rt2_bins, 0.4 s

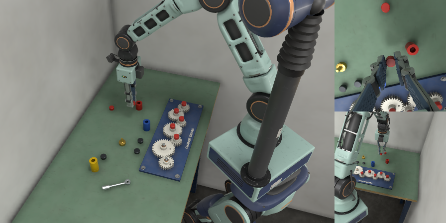R 465 235 93, 1 0 -100, 61 -79 1, 19. Camera -399 715 992, 57 -43 -70, -59 -81 2

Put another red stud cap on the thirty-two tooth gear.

0 55 130 128 128 128 128 255
